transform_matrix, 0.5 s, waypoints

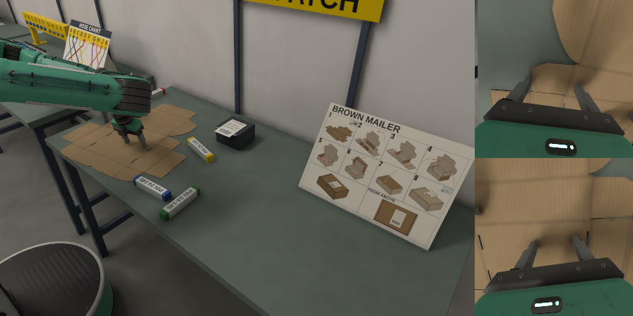R 561 -85 17, 20 8 -98, 36 -93 0, 72. L 586 123 16, 2 -7 -100, 24 -97 7, 89. Base. Camera 34 -1159 758, 58 56 -59, 68 -73 -1
right matrix: 0.913 0.357 0.200 0.561 0.348 -0.934 0.077 -0.085 0.214 -0.001 -0.977 0.017; gripper: 0.072
left matrix: 0.971 0.240 0.016 0.586 0.240 -0.968 -0.070 0.123 -0.001 0.072 -0.997 0.016; gripper: 0.089
base: 0.000 0.000 0.000

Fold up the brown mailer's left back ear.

right matrix: 0.916 0.349 0.201 0.560 0.340 -0.937 0.075 -0.082 0.214 -0.001 -0.977 0.007
left matrix: 0.973 0.231 0.024 0.587 0.232 -0.969 -0.087 0.112 0.003 0.090 -0.996 0.014
